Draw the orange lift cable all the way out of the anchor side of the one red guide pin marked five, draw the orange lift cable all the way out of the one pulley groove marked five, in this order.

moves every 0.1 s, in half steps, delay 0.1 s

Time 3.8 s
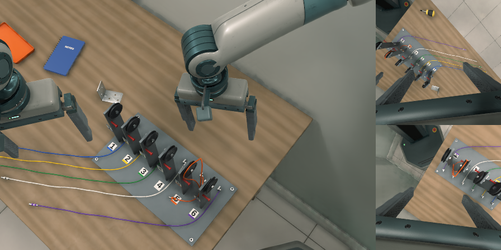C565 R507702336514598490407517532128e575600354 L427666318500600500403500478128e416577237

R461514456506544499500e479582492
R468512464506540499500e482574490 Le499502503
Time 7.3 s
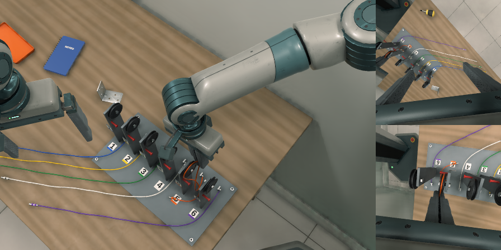C565 R498724328512599490424516563002e570629349 L427666318500600500403500477128e415577237

R525512529506498494500
R539522551511496488500
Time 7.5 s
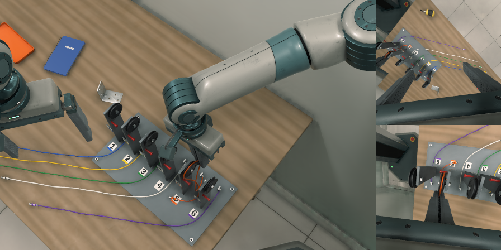C565 R499724329513599491424516563002e570630349 L427666318500600500403500478128e415577237

R551532567514492484500
R559540583517492482500
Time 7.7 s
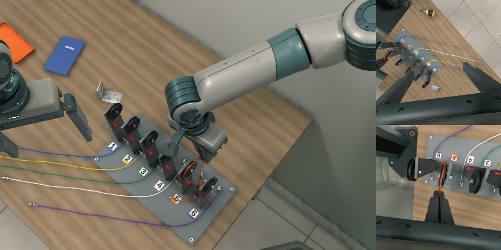C565 R503727335517598495424517563002e570630349 L427666318500600500403500478128e415577237

R565546592519490481500e508534497
R564554595518490484500e511544498
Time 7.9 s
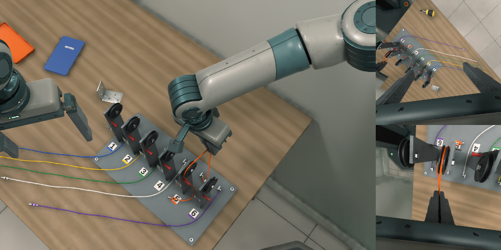C565 R508731342523597500423518561002e571632350 L427666318500600500403500478128e415577237

R561564589515492486500
R551578581509494492500
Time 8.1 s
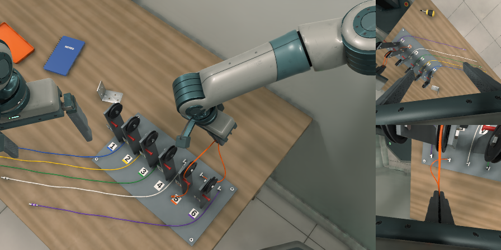C565 R513736350527596505422519560002e573636350 L427666318500600500403500478128e415577237

R540586572502496496500
R531588556498496501500
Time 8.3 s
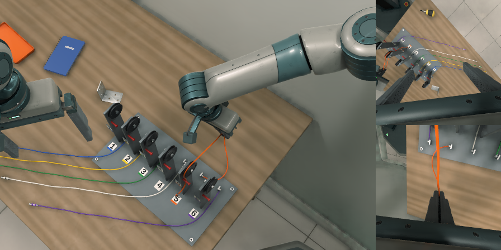C565 R516743357529595507422520559002e574641349 L427666318500600500403500478128e415577237

R521580546498498504500
R517566534
